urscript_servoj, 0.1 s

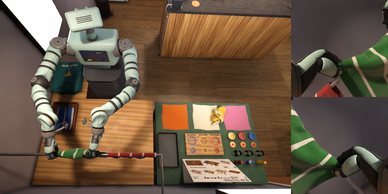R joints 90 30 -53 50 60 -69 62, 733 -119 588, 41 0 -91, 91 -1 41, 14, tips 13 22 105, 18 48 104, 4 49 108. L joints 89 31 -50 56 59 -67 65, 723 84 610, 46 -13 -88, -88 0 -47, 0, tips 14 -36 102, 18 -47 104, 4 -46 104. Torso joints 455. Base. Camera 758 316 1495, -37 4 -93, 0 100 4
servoj([1.5773, 0.5284, -0.9202, 0.8785, 1.0555, -1.2121, 1.0742]) # right
rq_move(210) # right
set_thumb([0.013, 0.022, 0.105]) # right
set_index([0.018, 0.048, 0.104]) # right
set_middle([0.004, 0.049, 0.108]) # right
servoj([1.5578, 0.5372, -0.8673, 0.9817, 1.0277, -1.1689, 1.1421]) # left
rq_move(255) # left
set_thumb([0.014, -0.036, 0.102]) # left
set_index([0.018, -0.047, 0.104]) # left
set_middle([0.004, -0.046, 0.104]) # left
set_torso([0.455])
set_base([0.000, 0.000, 0.0000])

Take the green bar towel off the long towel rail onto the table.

servoj([1.5856, 0.5197, -0.9179, 0.8547, 1.0627, -1.2109, 1.0580]) # right
rq_move(254) # right
set_thumb([0.015, 0.041, 0.099]) # right
set_index([0.017, 0.040, 0.101]) # right
set_middle([0.004, 0.036, 0.102]) # right
servoj([1.5605, 0.5293, -0.8685, 0.9617, 1.0277, -1.1576, 1.1301]) # left
set_thumb([0.014, -0.045, 0.098]) # left
set_index([0.017, -0.041, 0.102]) # left
set_middle([0.004, -0.043, 0.103]) # left
set_base([0.000, 0.000, 0.0005])
